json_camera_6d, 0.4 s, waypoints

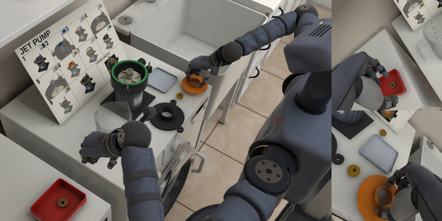R 117 -116 1482, -11 66 75, -87 -43 25, 24, tips 15 19 124, 15 72 125, 6 44 67, -9 40 59, -21 40 54. L -171 130 987, -11 65 75, 87 43 -25, 25, tips 14 -19 125, 15 -74 125, 7 -43 74, -10 -40 66, -22 -39 60. Base. Camera 1059, 11 -65 -75
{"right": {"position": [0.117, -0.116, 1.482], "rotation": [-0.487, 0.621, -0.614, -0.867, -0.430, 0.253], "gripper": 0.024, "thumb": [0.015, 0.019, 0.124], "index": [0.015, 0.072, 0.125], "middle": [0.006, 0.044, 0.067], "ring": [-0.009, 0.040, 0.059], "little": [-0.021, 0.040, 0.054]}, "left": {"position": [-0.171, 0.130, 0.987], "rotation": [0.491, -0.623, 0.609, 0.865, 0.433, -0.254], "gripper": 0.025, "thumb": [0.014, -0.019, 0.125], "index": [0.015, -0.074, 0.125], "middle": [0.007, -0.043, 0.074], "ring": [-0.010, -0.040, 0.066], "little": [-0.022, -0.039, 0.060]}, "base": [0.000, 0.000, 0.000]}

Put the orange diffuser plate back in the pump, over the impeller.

{"right": {"position": [0.085, -0.162, 1.406], "rotation": [-0.487, 0.622, -0.614, -0.867, -0.430, 0.253], "gripper": 0.009, "thumb": [0.016, 0.041, 0.119], "index": [0.018, 0.050, 0.119], "middle": [0.006, 0.044, 0.064], "ring": [-0.010, 0.041, 0.057], "little": [-0.021, 0.041, 0.052]}, "left": {"position": [-0.171, 0.130, 0.986], "rotation": [0.491, -0.623, 0.609, 0.865, 0.433, -0.254], "gripper": 0.026, "thumb": [0.015, -0.019, 0.125], "index": [0.015, -0.074, 0.125], "middle": [0.007, -0.043, 0.074], "ring": [-0.010, -0.041, 0.066], "little": [-0.021, -0.039, 0.060]}, "base": [0.000, 0.000, 0.000]}
